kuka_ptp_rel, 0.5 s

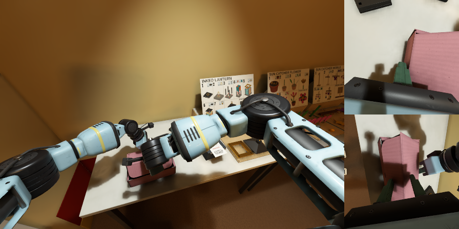R joints 113 9 -110 106 57 -67 -2, 461 52 903, 43 17 -89, 83 32 47, 44. L joints 91 20 -88 62 95 -59 -44, 596 59 817, 4 -43 -90, -99 -16 3, 0. Torso joints 451. Base. Camera 173 -10 1379, 79 -9 -61, -12 -99 0

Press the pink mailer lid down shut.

R: PTP_REL {A1 -4.03, A2 -0.61, A3 -2.41, A4 -0.88, A5 -5.12, A6 0.89, A7 2.28}
R: GRIP(43.8)
L: PTP_REL {A1 0.02, A2 0.06, A3 -0.02, A4 0.14, A5 -0.04, A6 0.02, A7 0.09}
